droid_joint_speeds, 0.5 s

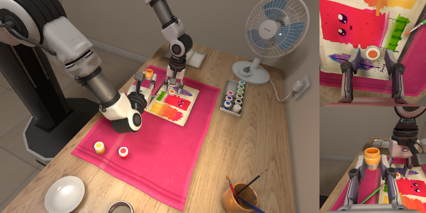R joints 98 -7 65 88 -92 32, 603 28 899, -17 98 0, 98 17 0, 27. L joints 106 -11 62 4 -43 107, 674 141 780, 0 0 -100, -99 -16 0, 49. Torso joints 620. Camera 819 -437 1301, -22 64 -74, 91 41 9

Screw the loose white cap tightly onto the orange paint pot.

[0.00, 0.00, 0.00, 0.00, 0.00, 0.00, 0.82, -0.03, 0.00, -0.02, -0.01, 0.00, 0.01, 0.91, 0.000]
